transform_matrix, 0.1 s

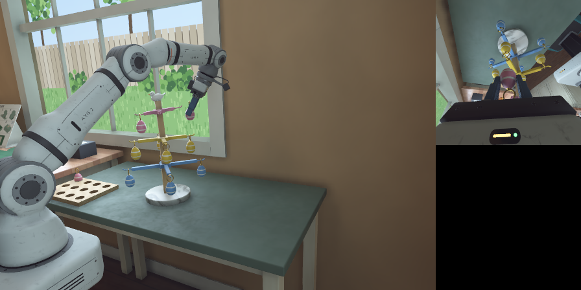R 693 -28 334, -20 43 -88, -91 -41 0, 34. Camera -278 -691 487, 84 48 -24, 48 -88 -5
matrix: 0.364 -0.910 -0.197 0.693 -0.803 -0.414 0.429 -0.028 -0.472 0.002 -0.882 0.334; gripper: 0.034

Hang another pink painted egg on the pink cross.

matrix: 0.363 -0.910 -0.201 0.687 -0.803 -0.415 0.429 -0.016 -0.474 0.006 -0.881 0.332; gripper: 0.029
